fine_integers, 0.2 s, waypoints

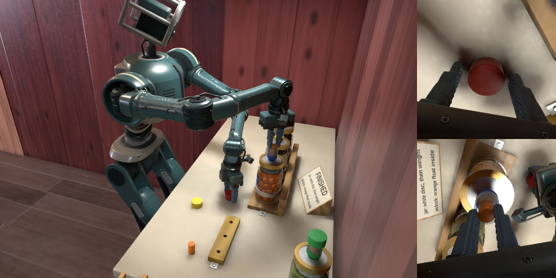R 543 -78 252, 0 1 -100, -83 -56 -1, 20. L 405 -116 17, 0 0 -100, 63 -77 0, 61. Base. Camera 653 -1095 791, -29 83 -47, 94 34 2
54272,-7846,25165,-27613,14678,41,2012,40499,-11565,1726,29575,10555,-11,6101,0,0,0

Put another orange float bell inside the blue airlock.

54282,-7859,25141,-27613,14681,43,3712,40519,-11557,1732,29528,10684,-11,3301,3,1,0
